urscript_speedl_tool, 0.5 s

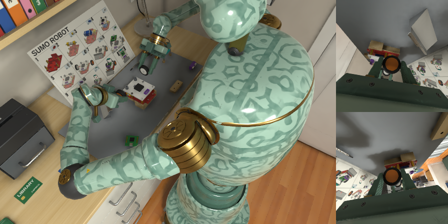R -95 802 799, -39 70 -60, 84 -1 -55, 46. L -192 803 647, 38 71 59, -84 1 54, 47. Base. Camera 897, 0 82 58, 100 -1 0

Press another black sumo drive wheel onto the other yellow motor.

speedl(in_tool([0.028, -0.002, 0.076, -0.02, -0.10, -0.01]), a=5) # right
rq_move(171) # right
speedl(in_tool([0.025, 0.002, 0.076, 0.01, -0.10, 0.02]), a=5) # left
rq_move(169) # left
set_base([0.000, 0.000, 0.000])
